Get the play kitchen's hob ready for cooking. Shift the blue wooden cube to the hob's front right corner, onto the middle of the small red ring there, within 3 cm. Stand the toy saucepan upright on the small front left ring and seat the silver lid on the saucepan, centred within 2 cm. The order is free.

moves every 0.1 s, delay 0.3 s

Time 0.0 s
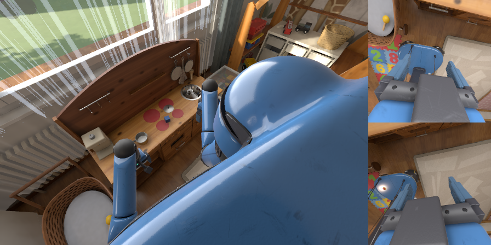C556 R531681383500600500570500571094e530647307 L448682305500600500570500571094e453647229

hold
R493496504501502501500
R483491511502504501500
R472486518504507502500
R464483523505510503500
R459480526505511503500
R458479527505510504500
R459479527505509504500
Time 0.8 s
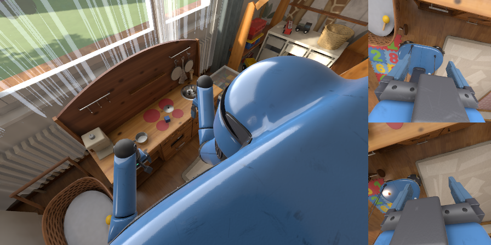C556 R522676389498600504576499565094e529645311 L448682305500600500570500571094e453647229

R459479527505509503500
R459479527505509503500
R459479526504509503500
R459479526504508503500
R460480527504507503500
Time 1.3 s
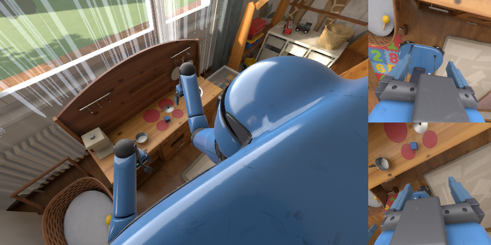C556 R499665404494599514587498549094e521639323 L448682305500600500570500571094e453647229

R460480526504507503500
R461479525504506502500
R466482521503504501500
R474486516501502501500
R484491510
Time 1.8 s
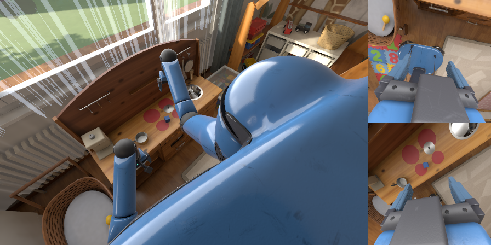C556 R476654419492597522593500536094e509628336 L448682305500600500570500571094e453647229

R492495505
R497498502
hold
hold
hold
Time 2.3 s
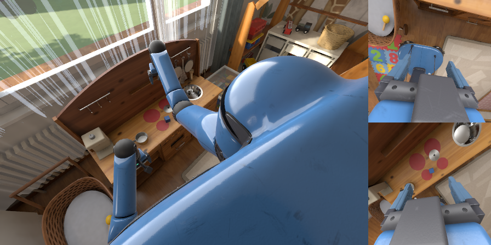C556 R466649425492597524594500533094e502619343 L448682305500600500570500571094e453647229

R500501500
R500504500e500505499 L500503500e500504500
R501507500e500509499 L500507500e500508500
R501510500e500512499 L500511500e500511500
R500513500e500515500 L500514500e500514500
R500517500e500518499 L500517499e500518500
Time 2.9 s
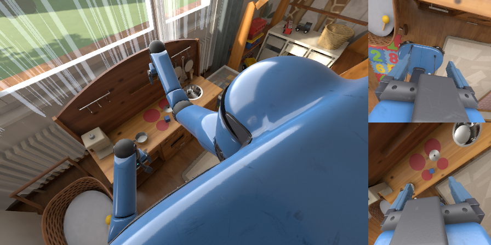C556 R466649426491597524594500533094e502618343 L448682305500600500570500571094e453647229

R500520500e500521499 L500520499e500520499
R500523500e500522499 L500523500e500521499
R500526500e501523498 L500526500e500521499
R500524500e500522498 L500524500e500521499
R500520500e500521499 L500520500e500520500
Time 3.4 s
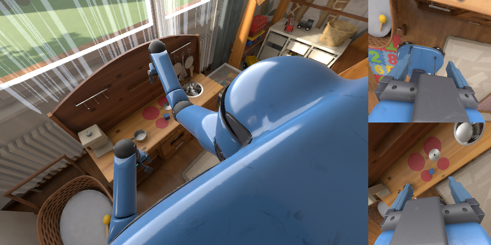C556 R466649426491597524594500533094e502618343 L448683305500600500570500571094e453646229

R500519500e500521499 L500519500e500520500
R500519500e500521499 L500519500e500520500
R500520499e500521499 L500520500e500520500
R500520500e500521499 L500521500e500520500
R500519500e500521500 L500519500e500520500
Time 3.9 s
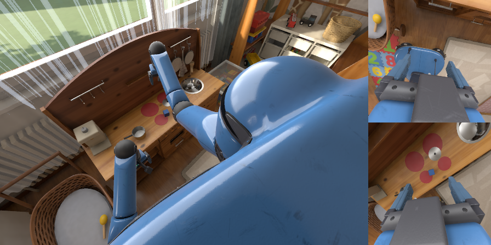C556 R466650426491597524594500533094e502618343 L448684305500600500570500571094e453646228

R500520500e500521499 L500520499e500521500
R500520500e500521500 L500519500e500521500
R500521500e500522499 L500521500e500521500
R500521500e500522499 L501522500e500521500
R500520500e500522499 L501521499e500521499
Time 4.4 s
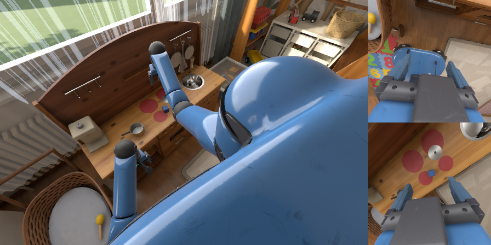C556 R466650426491597524594500533094e502618343 L448684305500600500570500571094e453646228

R500521500e500522499 L500520500e500521500
R500520500e500522499 L500520500e500521500
R500521499e500522499 L500521500e500521500
R500519500e500521499 L500520500e500521500
R500520500e500521500 L500520500e500521500
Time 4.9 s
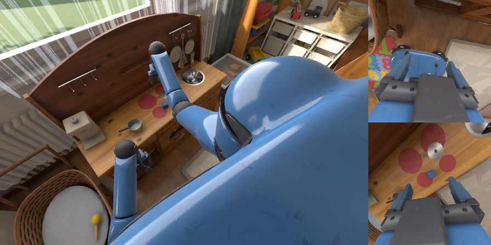C556 R466650426491597524594500533094e502618343 L448684305500600500570500571094e453646228

R500521500e500522499 L500521500e500521500
R500522500e500522499 L500522500e500521499
R500521500e500521499 L500521499e500521499
R500520500e500521499 L500520499e500521500
R500519500e500521499 L500520500e500521500
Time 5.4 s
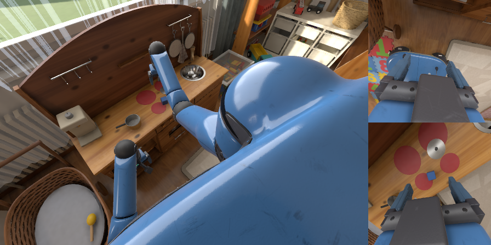C556 R466650426491597524594500533094e502618343 L448684305500600500570500571094e453646228

R500520500e500521499 L500520500e500520500
R500520500e500521499 L500520500e500520500
R501519500e500521499 L500519500e500520500
R500519500e500521499 L500520500e500520500
R500520500e500521499 L500520500e500520500
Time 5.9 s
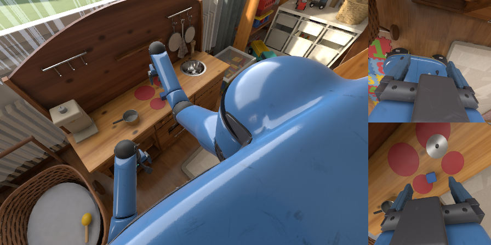C556 R466650426491597524594500533094e502618343 L448684305500600500570500571094e453646228

R500520500e500521499 L500520500e500520500
R500519500e500521499 L500519500e500520500
R500517500e500520500 L500517500e500520501
R500514500e499519501 L500514500e500520502
R500510500e500515500 L500511500e500515501
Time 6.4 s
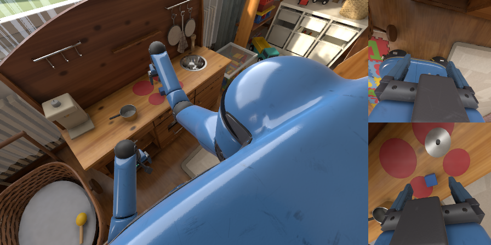C556 R466650426491597524594500533094e502618343 L448684305500600500570500571094e453646228

R500507500e500509499 L500507500e500508500
L500503500
hold
hold
R500501499
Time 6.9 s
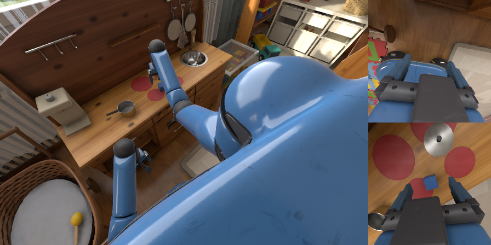C556 R466648426491597524594500533094e502619343 L448682305500600500570500571094e453647229

hold
R500500500501500500490
R501507499501499500500
R502518498500496500482
R502524497499495500500
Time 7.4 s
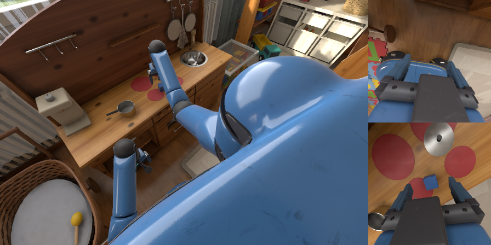C556 R466649426491597524594500533094e502619343 L448682305500600500570500571094e453647229

R502522497500495500491
R501516498500496500500
R501510499500498500500
hold
R500501499
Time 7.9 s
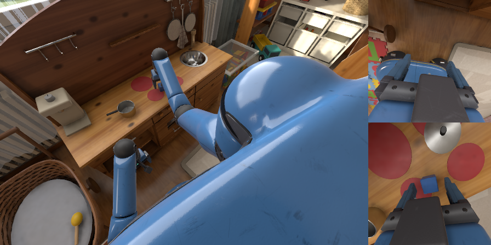C556 R467658424490597524592500540074e503622340 L448682305500600500570500571094e453647229

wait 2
R500499500500500500460
R500500500500500500460
R500500500500500500460
hold
R500499500500500500460
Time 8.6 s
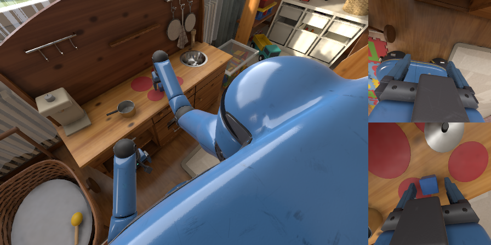C556 R467660424490597524591500541074e504623340 L448682305500600500570500571094e453647229

R500499500500500500460
R500500500500500500490
R500500500500500500490
R500499500500500500490
hold
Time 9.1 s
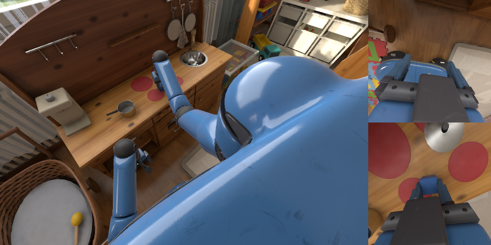C556 R467660424490597523591500541039e504623340 L448682305500600500570500571094e453647229

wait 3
R500488500
R500476500
R500474500
R500478499
R500485499
R500492500
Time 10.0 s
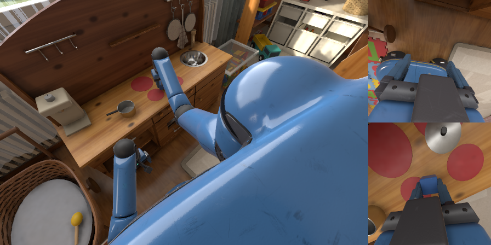C556 R467655424490597524591500541039e503622341 L448682305500600500570500571094e453647229

hold
hold
hold
R510500508
R520499517
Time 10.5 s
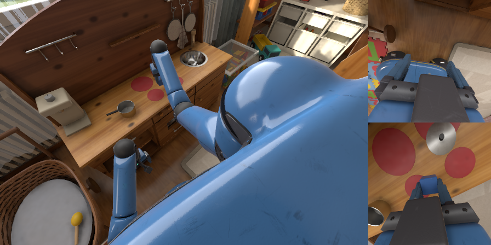C556 R467648424490597523591500541039e503620342 L448682305500600500570500571094e453647229

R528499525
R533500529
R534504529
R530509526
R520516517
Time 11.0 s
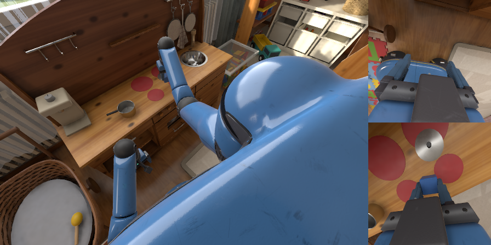C556 R476648433490597523591500541039e506617346 L448682305500600500570500571094e453647229

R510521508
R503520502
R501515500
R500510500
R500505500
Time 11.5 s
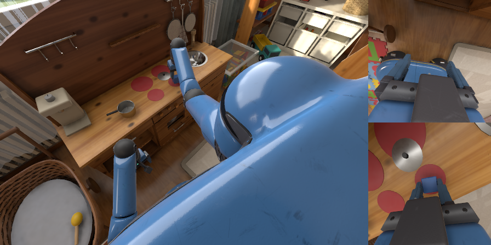C556 R487656442490597523591500541039e512612352 L448682305500600500570500571094e453647229

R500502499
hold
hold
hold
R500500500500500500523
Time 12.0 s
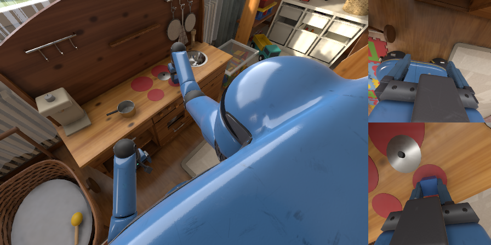C556 R488660442490597523591500541039e513613352 L448682305500600500570500571094e453647229

hold
hold
hold
R500499500
hold
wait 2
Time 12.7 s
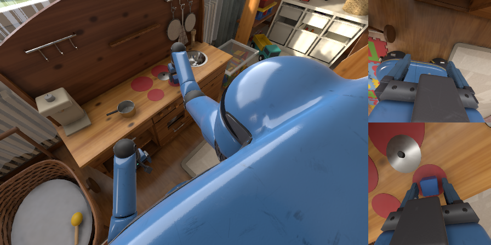C556 R488660442490597523591500541062e513613352 L448682305500600500570500571094e453647229

R500485500
R499470498500499500500
R491461492500494501500
R481461484500487501497
R470474475501480501500
R462489468500474502500
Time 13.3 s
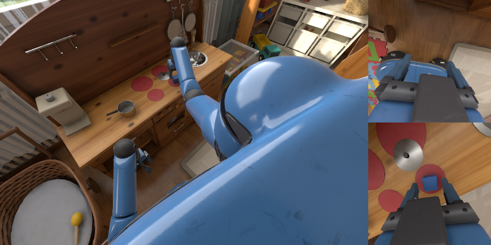C556 R487652442489597523590500543062e512612352 L448682305500600500570500571094e453647229

R459497464500472502500
R458499464500471502497
R458500463500471502500
R458499463500472502500
R458500462500473502500
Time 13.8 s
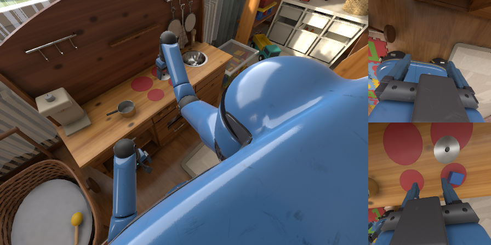C556 R468642426477596517564501577056e507616347 L448682305500600500570500571094e453647229

R458499462500474502500
R459500461500475502500
R459501462500476502500
R459501462500478502500
R458501462500479502500
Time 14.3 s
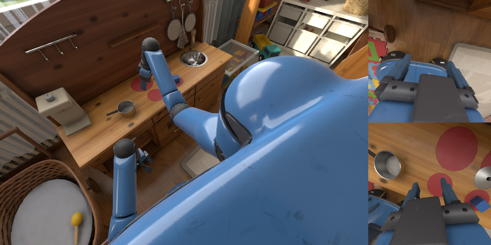C556 R445641405469595503517502599056e499620340 L448682305500600500570500571094e453647229

R459501462501480502500
R459501463501481502500
R459501463500481501500
R462502464500481501500
R471506472500485501500
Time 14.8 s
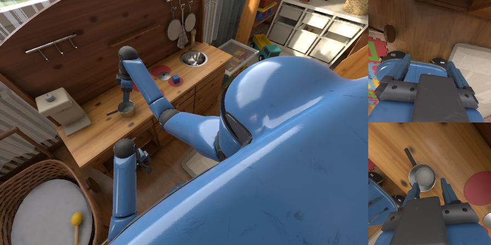C556 R422642384467594491475501597056e489621333 L448682305500600500570500571094e453647229

R481510482500491501500
R491509492500496501500
R498506498
R500503500
hold
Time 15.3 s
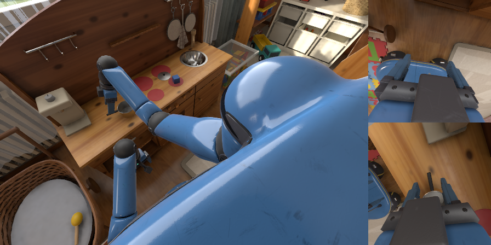C556 R406646369469593482450500587056e479618328 L448682305500600500570500571094e453647229

hold
hold
R501510500
R501520500
R501522501
R501518501
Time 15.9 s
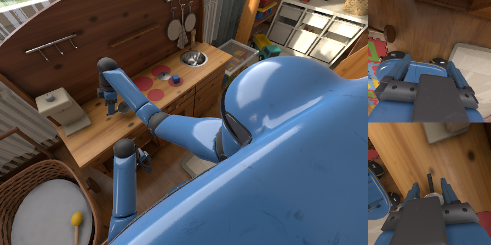C556 R406647369469593482450500587056e479618327 L448682305500600500570500571094e453647229

R501511501
R500505501
R500502500
hold
hold
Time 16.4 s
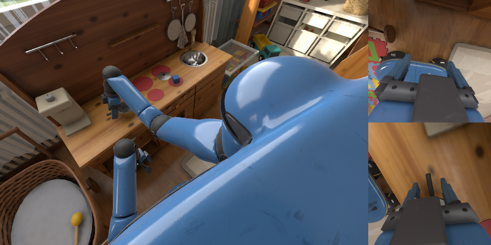C556 R407657369469593482450500587056e481621326 L448682305500600500570500571094e453647229

R500499500
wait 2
R500499500500501500460
R500499500500501500460
R500500500500500500460
hold
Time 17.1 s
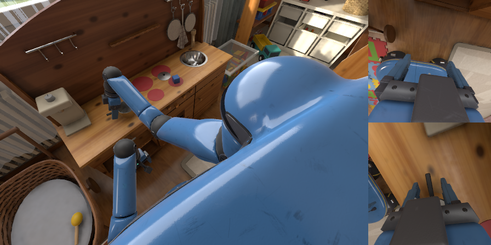C556 R407657369469593482450500587056e481621326 L448682305500600500570500571094e453647229

R500500500500500500460
R500499500500500500464
hold
hold
hold
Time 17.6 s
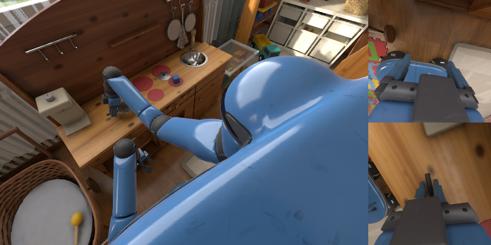C556 R407657369469593482451500587016e481621326 L448682305500600500570500571094e453647229

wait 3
R500488500
R500477500
R501473500
R501477499
R500485500
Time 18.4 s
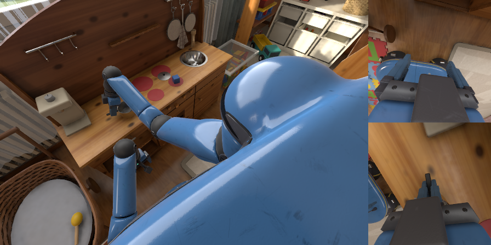C556 R407655369469593482451500587011e481621326 L448682305500600500570500571094e453647229

R499492500
hold
hold
hold
R509500509500501500500
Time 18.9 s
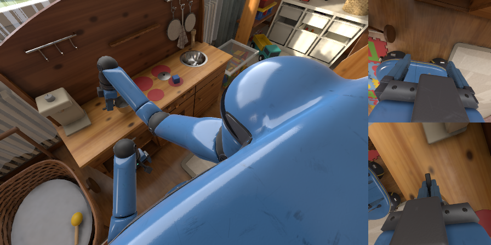C556 R407645369469593482451500587011e479618328 L448682305500600500570500571094e453647229

R519500519500503500500
R526499528500504500500
R530499533500504500500
R532499535500505500500
R532500535500505499500
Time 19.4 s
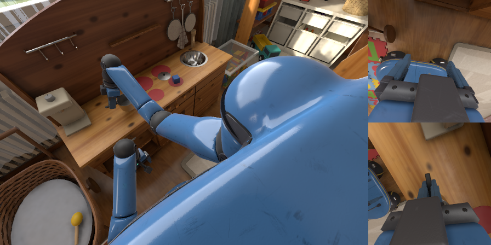C556 R411645373468593483453500588011e482618330 L448682305500600500570500571094e453647229

R532500535501505499500
R532500535501505500500
R531503534500505500500
R528509530500504500500
R519517520
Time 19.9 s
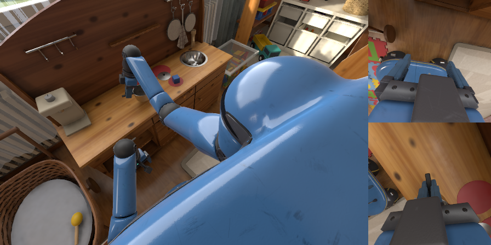C556 R428645392467593486461500592011e490616338 L448682305500600500570500571094e453647229

R509521510501501499500
R503520503501501499500
R500516500
R500510500
R500505500
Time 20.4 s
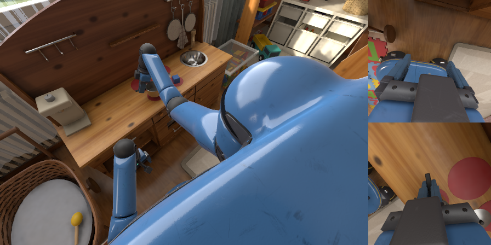C556 R440652406466593487466500594011e496615344 L448682305500600500570500571094e453647229

hold
hold
R500500499500500500525
hold
hold
